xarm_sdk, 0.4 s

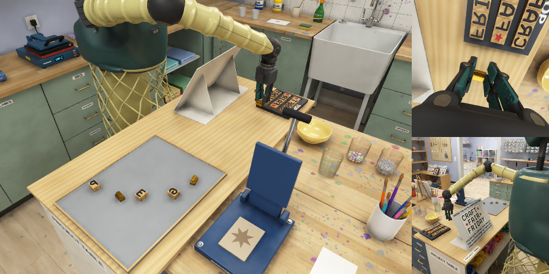R 745 138 95, 0 -1 -100, 100 -8 0, 25. Base. Camera 1296 -905 770, -51 60 -62, 76 65 0
arm.set_servo_cartesian([745.4, 138.0, 94.5, -179.8, 0.8, 85.4])
arm.set_gripper_position(190)
base.move(0.0, 0.0, 0.0)

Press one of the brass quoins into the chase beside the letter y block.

arm.set_servo_cartesian([728.8, 281.6, 92.6, -180.2, 0.3, 88.9])
arm.set_gripper_position(121)
